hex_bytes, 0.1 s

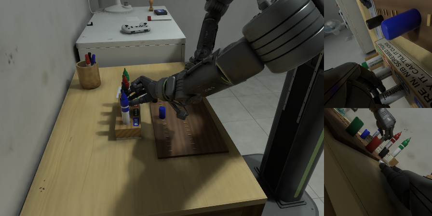R 51 488 852, -31 91 -26, -71 -41 -57, 25, tips 46 87 63, 22 120 81, 4 129 86, -15 122 82, -34 103 72. L -108 363 614, -92 36 -16, 17 1 -99, 19, tips 12 -21 105, 20 -52 105, 5 -52 105, -9 -36 47, -18 -35 43. Base. Camera 1195, -1 54 84, 100 1 0

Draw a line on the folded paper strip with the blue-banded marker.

800800800800800800B4A800800800800800800800800800800800800800800800800800800800800800B787FF80E8008017ED8008007F37FF800800800800800800800800800
